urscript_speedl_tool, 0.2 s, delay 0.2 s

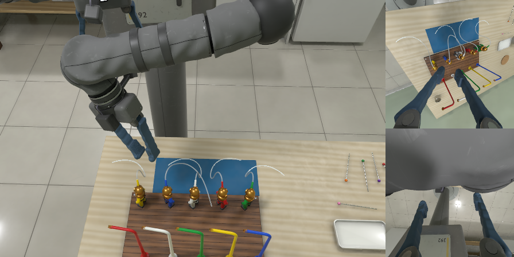R -166 464 558, 0 100 0, -97 0 -22, 124. L -110 628 413, 33 93 -16, 84 -37 -39, 28. Camera 1646, 0 80 61, 100 0 0

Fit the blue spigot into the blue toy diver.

speedl(in_tool([0.000, 0.000, 0.000, 0.00, 0.00, 0.00]), a=5) # right
rq_move(0) # right
speedl(in_tool([0.000, 0.000, 0.000, 0.00, 0.00, 0.00]), a=5) # left
rq_move(197) # left
